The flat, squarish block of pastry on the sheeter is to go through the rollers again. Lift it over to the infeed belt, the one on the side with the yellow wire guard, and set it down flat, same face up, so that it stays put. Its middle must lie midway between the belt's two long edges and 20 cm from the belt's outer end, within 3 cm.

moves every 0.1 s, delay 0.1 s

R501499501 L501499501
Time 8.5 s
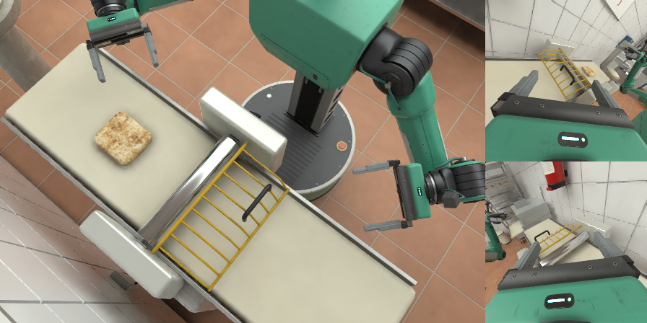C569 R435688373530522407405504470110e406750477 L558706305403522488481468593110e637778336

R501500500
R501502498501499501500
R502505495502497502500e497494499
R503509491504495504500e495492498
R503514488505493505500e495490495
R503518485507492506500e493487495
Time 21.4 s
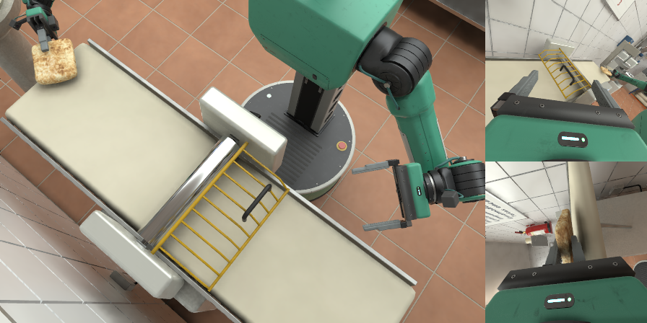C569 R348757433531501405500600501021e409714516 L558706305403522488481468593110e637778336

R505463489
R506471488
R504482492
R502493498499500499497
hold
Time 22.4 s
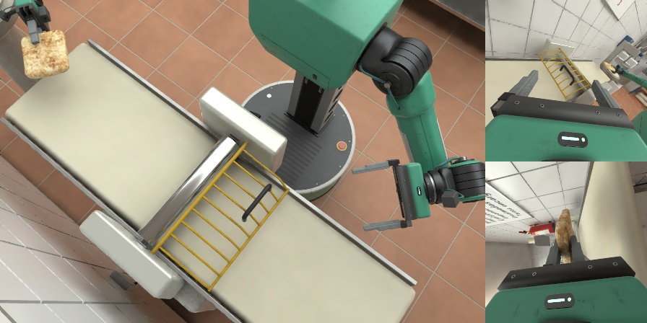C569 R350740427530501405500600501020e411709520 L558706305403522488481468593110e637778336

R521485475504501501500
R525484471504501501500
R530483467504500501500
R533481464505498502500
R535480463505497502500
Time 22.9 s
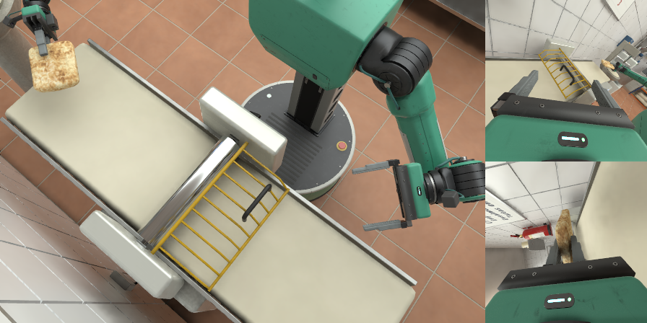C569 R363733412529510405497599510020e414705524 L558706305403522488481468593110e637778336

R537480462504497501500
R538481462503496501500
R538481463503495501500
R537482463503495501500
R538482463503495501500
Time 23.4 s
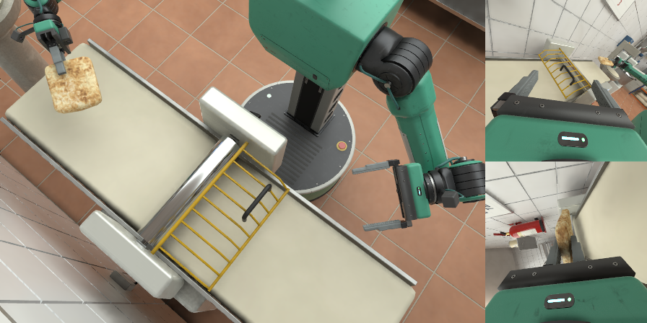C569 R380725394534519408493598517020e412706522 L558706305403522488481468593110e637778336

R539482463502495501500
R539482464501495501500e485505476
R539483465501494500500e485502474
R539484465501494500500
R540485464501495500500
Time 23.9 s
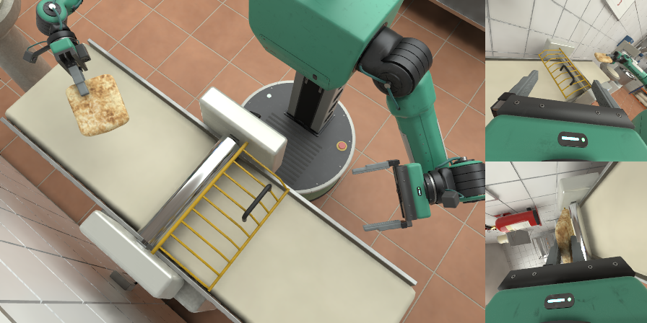C569 R403716372544525414488597522020e406709511 L558706305403522488481468593110e637778336

R540485465501496500500
R541485465501496500500
R541486465500497500500
R541486465500498500500
R541487466500498499500
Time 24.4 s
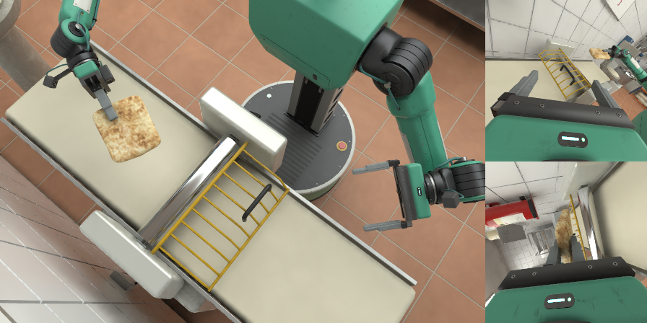C569 R425709352549528417485596524020e398709492 L558706305403522488481468593110e637778336

R541488466500498499500
R541489466e494484457 Le501500500
R542489465500499500500
R541489466501500501500
R541490466502500501500
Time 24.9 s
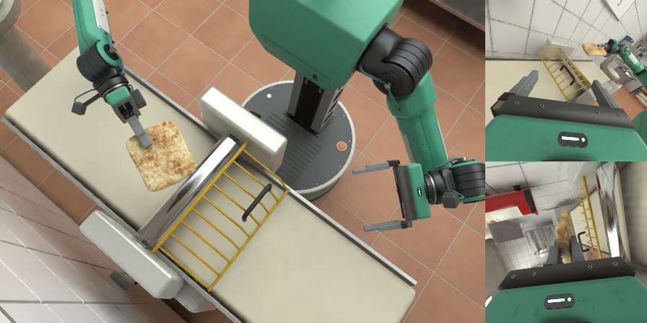C569 R448704333551530419484595525020e395702469 L558706305403522488481468593110e637778336

R541489466502500501500
R540490467502501501500
R540490466503501502500
R540490466504501502500
R540491466504502502500
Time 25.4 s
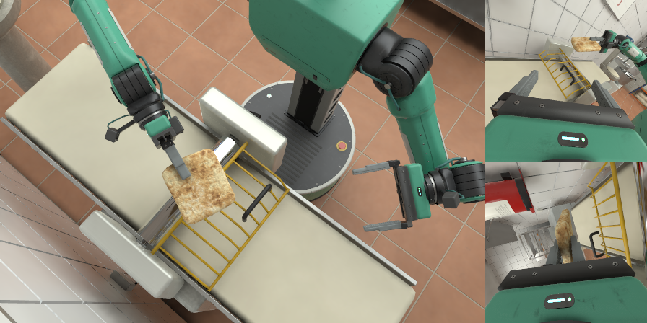C569 R470700315549537421481593531020e399683443 L558706305403522488481468593110e637778336

R540492467504503502500
R540492467504503502500
R540492467503503502500e537468455
R540493467503504502500
R540494468502505501500
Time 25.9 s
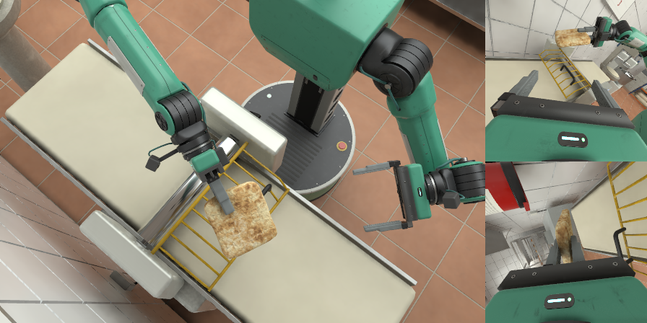C569 R493697296543546422478589540020e416663419 L558706305403522488481467593110e637778336

R540495468502505500500
R539498468501506500500
R539500468500507500500e548489464
R540505469500506500500e549494465
R539511470500506500500e548502465
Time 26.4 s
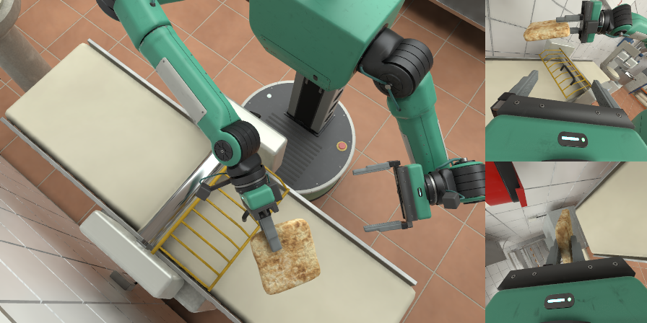C569 R516697278534550420480587546020e441652399 L558706305403522488481467593110e637778336

R535520472500506500500e544511466
R532528474500506499500e538521467
R527536478500505499500e524538467
R522541482500504500500e510555468
R517546486501503500500e504565471
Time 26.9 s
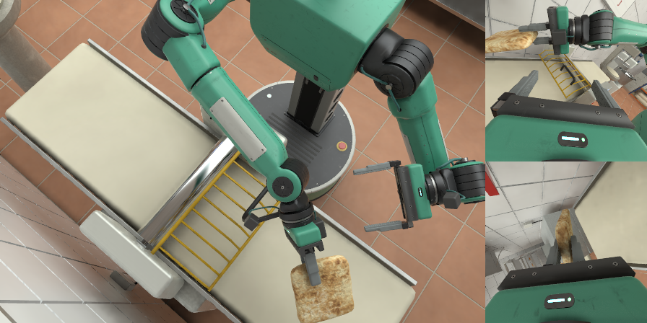C569 R535713264526552418484586549020e463660381 L558706305403522488481467593110e637778336

R512548490e502569475
R509547493501501500500e502568481
R506543496501501500500e503558488
R503537499e502548493
R501528501
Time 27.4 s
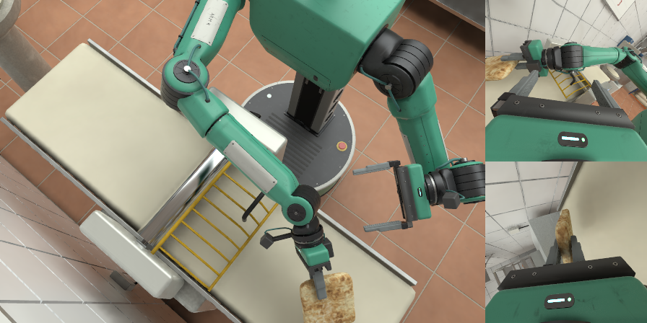C569 R541736259523554419485584552020e464693370 L558706305403522488481467593110e637778336

R500519502
R500513502
R500505502500500500500
hold
R499497502
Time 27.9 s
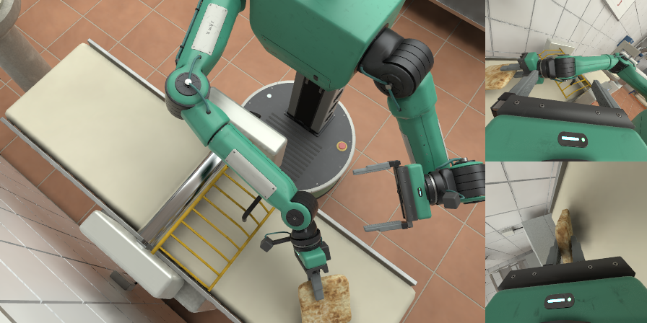C569 R542747259523555419485584552020e465703369 L558706305403522488481467593110e637778336

hold
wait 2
R499497503
hold
R499497503
hold
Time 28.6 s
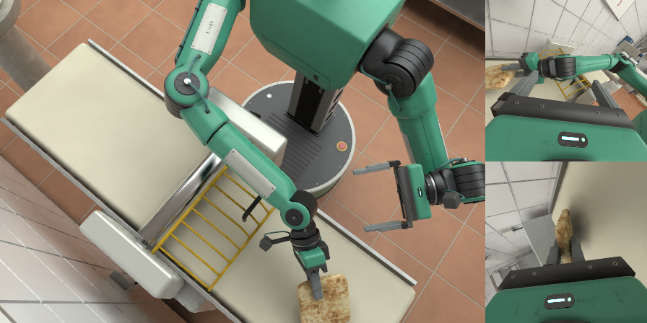C569 R541747259523555419485584553020e464703370 L558706305403522488481467593110e637778336

R500498502
hold
R500500501500500500522
R500501502
R500503502499500499536
R499503501
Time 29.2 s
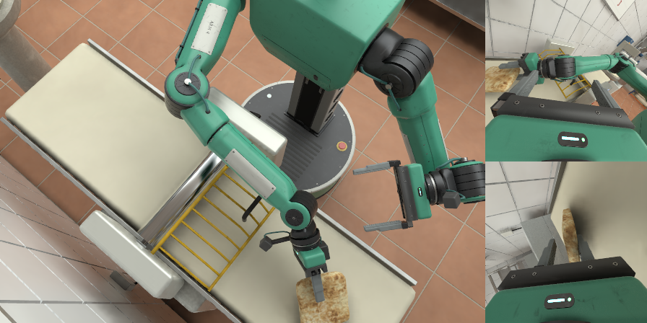C569 R541748259523555420485584553053e464703370 L558706305403522488481468593110e637778336

R500503501500500500526
R500503501
R500503502500500500522
R500502502
R499501505501500500500
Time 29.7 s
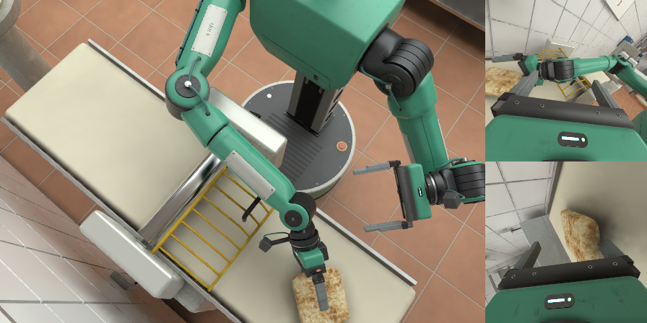C569 R541750259523555420485584553110e464705370 L558706305403522488481467593110e637778336

R497500512503500501500
R496500517505500502500e494490503
R495500520507500502500e493487503
R494497521508500502500e494486502
R494489522508500502500
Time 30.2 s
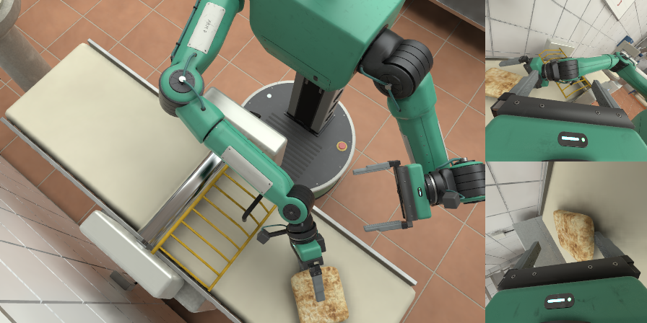C569 R539751266522562424483579559110e461702371 L558706305403522488481467593110e638778335

R495479520507500502500
R497465514
R499456508e498474504
R499455504501500500500e501473504
R499460503e502480503
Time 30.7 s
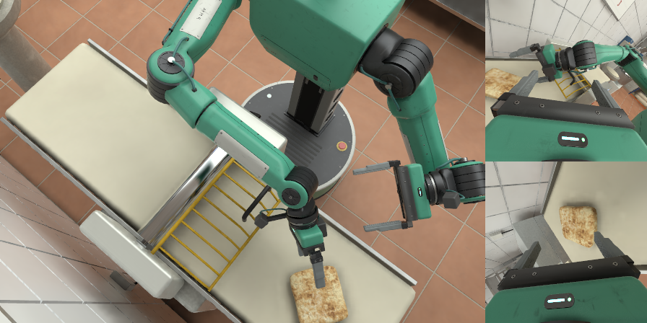C569 R537735273520568429481573565110e457690373 L558706305403522488481467593110e637778336

R500468503
R500478502
R500490502
hold
hold
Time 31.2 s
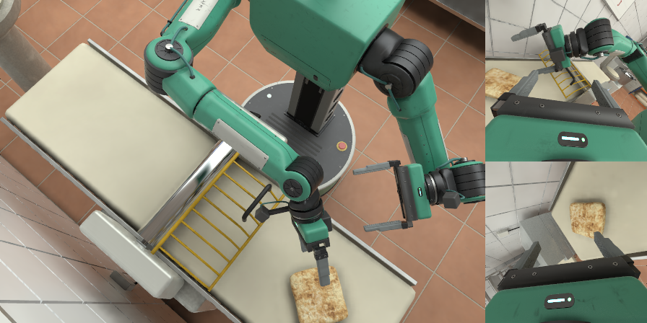C569 R537724273520569430481573566110e457683375 L558706305403522488481467593110e637778336

hold
hold
hold
hold
hold
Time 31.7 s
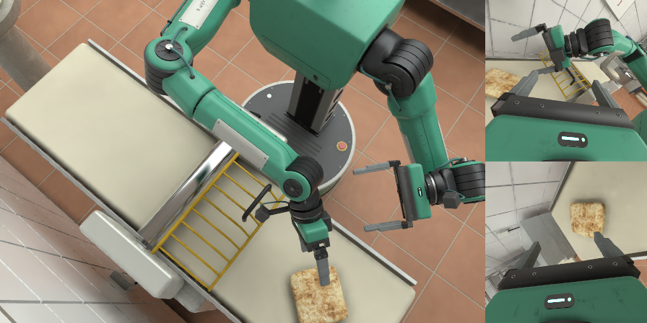C569 R537724273520568430481573566110e457683375 L558706305403522488481467593110e637778336

hold
hold
hold
hold
hold
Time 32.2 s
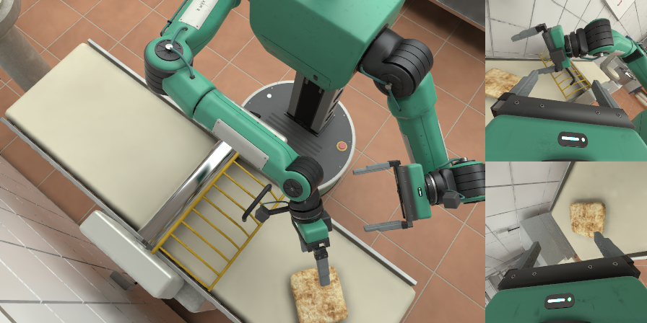C569 R537724273520568430481573566110e457683375 L558706305403522488481467593110e637778336

done
